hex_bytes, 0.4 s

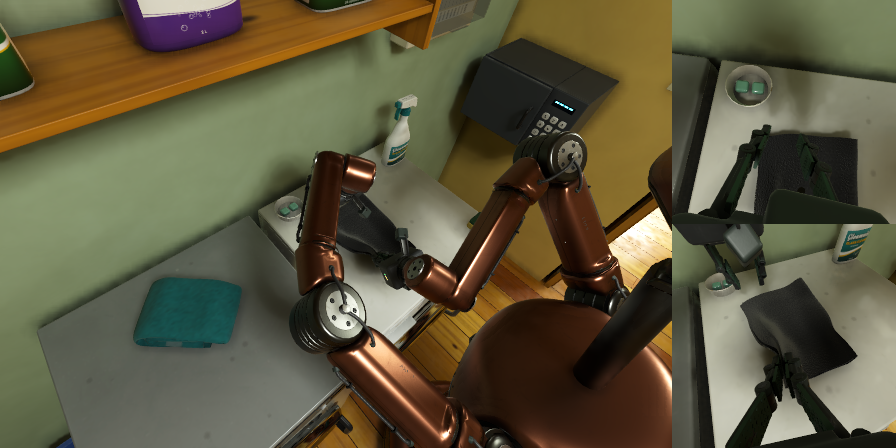R 172 767 466, -19 76 62, 87 -15 46, 6. L 29 765 643, -21 90 38, 86 -1 50, 48. Camera 842, 5 80 60, 100 -7 0

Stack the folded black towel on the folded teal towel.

800800800800800800F888077E27FF8087FE8058AD
